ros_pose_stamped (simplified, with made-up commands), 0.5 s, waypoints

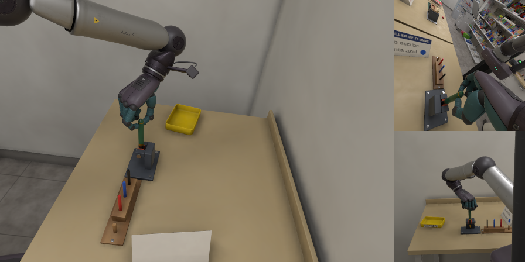R 580 131 138, -4 -4 -100, -77 -64 6, 6, tips 17 31 107, 19 59 108, 6 44 74, -10 40 66, -21 39 60. Camera 566 -447 582, 23 76 -61, 97 -20 12
pose: {position: {x: 0.5802, y: 0.1311, z: 0.1384}, orientation: {x: 0.905, y: -0.423, z: -0.011, w: 0.028}}
gripper: {position: 0.0055}
thumb: {thumb_x: 0.0174, thumb_y: 0.0308, thumb_z: 0.1067}
index: {index_x: 0.0186, index_y: 0.0590, index_z: 0.1082}
middle: {middle_x: 0.0059, middle_y: 0.0436, middle_z: 0.0740}
ring: {ring_x: -0.0099, ring_y: 0.0403, ring_z: 0.0664}
little: {little_x: -0.0212, little_y: 0.0391, little_z: 0.0596}

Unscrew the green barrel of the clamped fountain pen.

pose: {position: {x: 0.5804, y: 0.1280, z: 0.1382}, orientation: {x: 0.991, y: -0.132, z: -0.003, w: 0.028}}
gripper: {position: 0.0000}
thumb: {thumb_x: 0.0199, thumb_y: 0.0511, thumb_z: 0.0954}
index: {index_x: 0.0225, index_y: 0.0398, index_z: 0.0962}
middle: {middle_x: 0.0059, middle_y: 0.0436, middle_z: 0.0710}
ring: {ring_x: -0.0099, ring_y: 0.0403, ring_z: 0.0639}
little: {little_x: -0.0207, little_y: 0.0391, little_z: 0.0566}
